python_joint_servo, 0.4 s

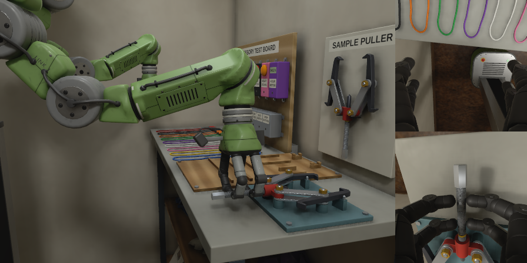R joints 13 -10 40 76 121 132 30, 457 -329 18, -2 -19 -98, 7 98 -19, 12, tips 19 -14 129, 18 14 129, -18 14 130, -18 -13 129. L joints 27 -32 78 69 65 -154 129, 393 356 119, 0 0 -100, 0 -100 0, 126, tips 18 74 147, 18 -74 147, -18 -74 147, -18 74 147. Torso joints 788. Base. Camera 202 -838 259, 30 94 -18, 95 -31 -1
right.servo_j([0.220, -0.174, 0.702, 1.329, 2.104, 2.303, 0.532])
right.gripper.move(0.012)
right.move_thumb(0.019, -0.014, 0.129)
right.move_index(0.018, 0.014, 0.129)
right.move_middle(-0.018, 0.014, 0.130)
right.move_ring(-0.018, -0.013, 0.129)
left.servo_j([0.466, -0.558, 1.370, 1.199, 1.141, -2.693, 2.247])
left.gripper.move(0.126)
left.move_thumb(0.018, 0.074, 0.147)
left.move_index(0.018, -0.074, 0.147)
left.move_middle(-0.018, -0.074, 0.147)
left.move_ring(-0.018, 0.074, 0.147)
torso.move(0.788)
base.move(0.000, 0.000, 0.000)

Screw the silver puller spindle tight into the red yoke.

right.servo_j([-0.145, -0.113, 0.569, 1.151, 1.473, 2.198, 0.904])
right.gripper.move(0.014)
right.move_thumb(0.019, -0.015, 0.130)
right.move_index(0.018, 0.015, 0.130)
right.move_middle(-0.018, 0.015, 0.131)
right.move_ring(-0.018, -0.014, 0.130)
left.servo_j([0.467, -0.560, 1.370, 1.200, 1.142, -2.693, 2.246])
